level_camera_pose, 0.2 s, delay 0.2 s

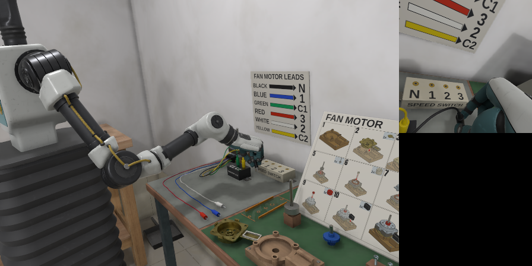R 149 398 986, 18 96 21, 98 -18 -2, 1, tips 16 36 125, 16 59 126, 6 45 64, -10 43 56, -22 42 51. Base. Camera 480, -3 26 96, 99 12 0
R537600497518596521598482498001t500500500i500500500m500500500r500500500l500500500 B500500500

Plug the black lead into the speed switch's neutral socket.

R545598507517588544598489484000t501510498i501490497l501499500
